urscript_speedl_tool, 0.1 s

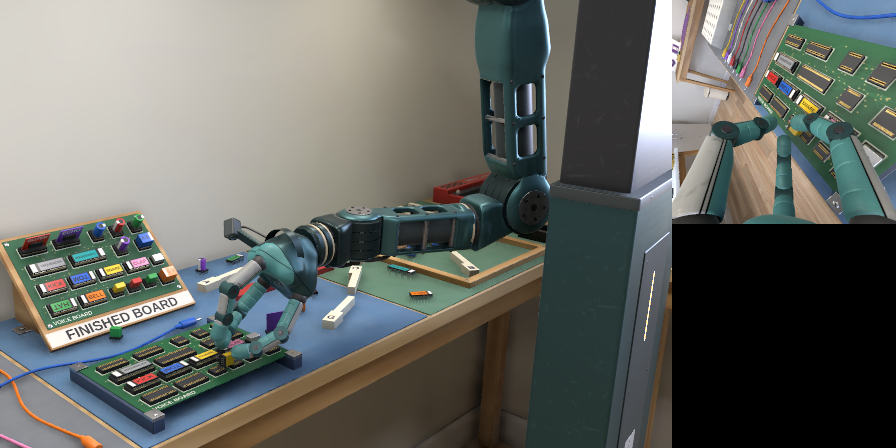R -124 412 879, -56 64 -53, 43 77 47, 20, tips 0 -18 152, 16 9 152, -16 9 153. Base. Camera 469, 1 28 96, 100 -2 0

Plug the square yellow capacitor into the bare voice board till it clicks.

speedl(in_tool([-0.008, 0.010, 0.006, 0.00, 0.00, 0.00]), a=5)
rq_move(228)
set_thumb([0.000, 0.022, -0.011])
set_index([-0.022, -0.015, -0.011])
set_middle([0.041, -0.015, -0.020])
set_base([0.000, 0.000, 0.00])
